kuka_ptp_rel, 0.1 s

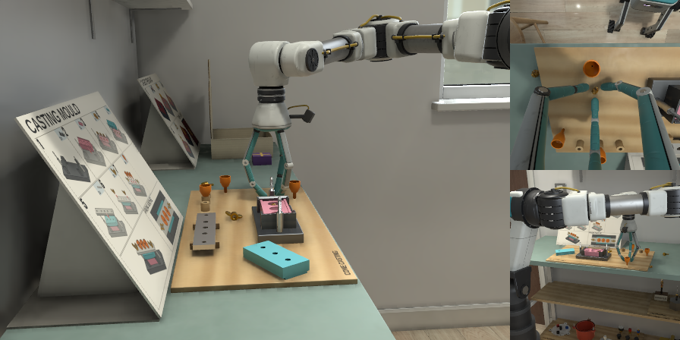R joints 100 64 -101 123 88 -84 -9, 517 -289 24, 0 0 -100, 38 92 0, 26, tips 0 -20 199, 17 9 199, -16 9 200. Torso joints 282. Base. Camera 473 851 334, 7 -97 -22, -100 -7 -2

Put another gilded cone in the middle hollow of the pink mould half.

PTP_REL {A1 -0.06, A2 0.01, A3 -0.01, A4 0.03, A5 -0.06, A6 0.04, A7 0.03}
GRIP(25.9)
